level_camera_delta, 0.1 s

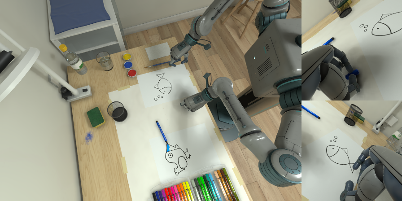R 120 709 474, 4 99 -12, -93 0 -38, 13, tips 17 25 104, 18 70 105, 6 36 87, -9 31 78, -18 32 71. L 169 791 277, -5 100 9, 92 1 39, 0, tips 18 -37 104, 21 -55 103, 7 -33 70, -8 -28 65, -17 -31 57. Camera 788, -4 93 36, 100 4 0

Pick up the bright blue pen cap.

R499500500500500500499t500500500i500500500m500500500r500500500l500500500 L500503500500500500501t500501500i500499500m500500500r500500501l500500501
